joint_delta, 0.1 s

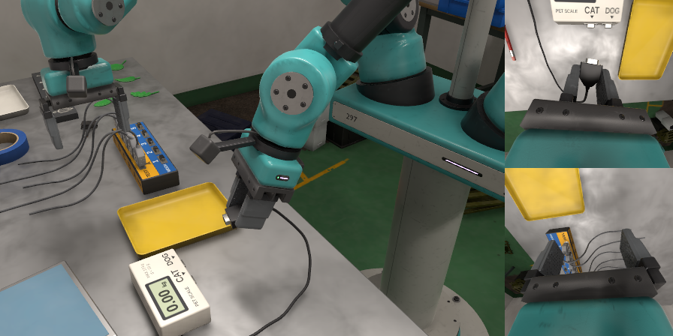R joints -8 51 67 -12 62 -66, 770 -198 166, 3 17 -99, 98 -20 0, 94. L joints -16 42 108 -50 20 38, 681 74 119, 34 -15 -93, -37 -93 2, 30. Camera 1029 496 549, -54 -64 -55, -76 65 -1

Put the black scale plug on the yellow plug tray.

R500500500500500501500 L481514480533518470470
